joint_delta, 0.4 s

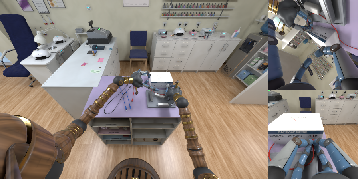R joints 64 18 -74 112 7 -49 147, 817 -210 47, 92 13 -38, -16 -73 -66, 9, tips 0 -14 177, 11 0 177, 1 14 177, -15 -1 178. L joints 49 36 -70 110 -119 47 159, 774 0 160, 57 -77 -29, -16 24 -96, 21, tips 0 20 163, 146 0 157, 0 -20 163, -146 0 157. Torso joints 356. Base. Camera 116 14 701, 68 12 -72, 17 -98 0

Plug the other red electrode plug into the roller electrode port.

R500500500500500499500527t500486502i516500502m498513501r488501501 L533631473510610669451501t500500500i500500500m500501500r500500500 B500500500
